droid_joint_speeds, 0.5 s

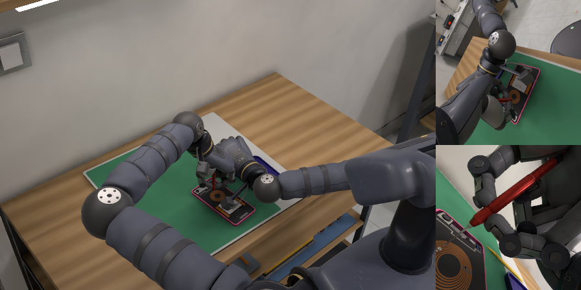R joints 67 15 -91 88 -21 -66 81, 681 37 835, 77 -5 -64, 62 31 72, 0, tips 35 65 102, 21 42 64, 5 40 64, -10 38 59, -22 38 55. L joints 97 35 -100 86 112 -64 -53, 558 108 848, 12 19 -97, 12 97 21, 0, tips 19 -36 107, 19 -57 108, 6 -45 63, -10 -43 56, -22 -42 51. Torso joints 561. Base. Camera -283 470 1796, 69 -31 -66, -39 -92 2

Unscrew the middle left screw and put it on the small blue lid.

[0.00, 0.00, 0.00, 0.00, 0.00, 0.00, 0.00, 1.00, 0.000, 0.000, 0.000, 0.000, 0.000, 0.000, 0.000, 0.000, 0.000, 0.000, 0.000, 0.000, 0.000, 0.000, 0.000, -0.03, -0.06, 0.03, -0.12, 0.13, -0.16, -0.45, 1.00, 0.000, 0.000, 0.000, 0.000, 0.000, 0.000, 0.000, 0.000, 0.000, 0.000, 0.000, 0.000, 0.000, 0.000, 0.000, -0.002, 0.000, 0.000, 0.000]
